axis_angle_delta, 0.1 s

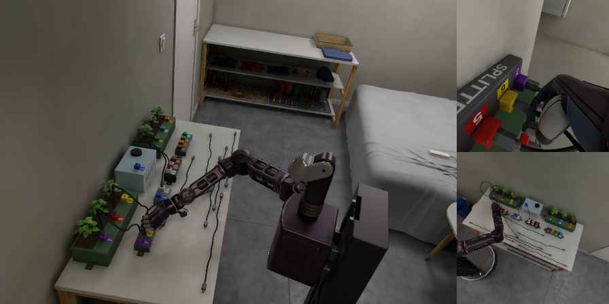R 613 20 76, 86 24 -46, -26 97 2, 0, tips 15 28 90, 16 42 91, 6 38 53, -8 36 47, -18 35 43. Base. Camera 77 785 1075, 24 -79 -57, -92 -37 12

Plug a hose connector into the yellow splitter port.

position: -0.2 -0.1 -1.3; rotation: -0.51 0.84 0.19 0.7; thumb: 0.2 1.6 -0.8; index: 0.4 -1.6 -1.2; ring: 0.0 0.0 0.0; little: 0.0 0.0 0.0
base: 0.0 0.0 0.0
